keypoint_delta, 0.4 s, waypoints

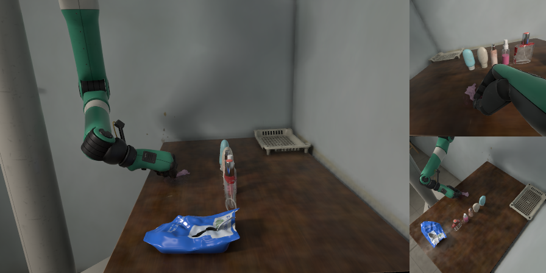R -142 366 872, 13 73 67, 98 0 -19, 0, tips 22 47 152, 25 66 154, 9 56 79. Camera 385, -1 27 96, 100 5 0

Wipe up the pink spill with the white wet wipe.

R482500508502500501502500501t500502500i500497499m500499503
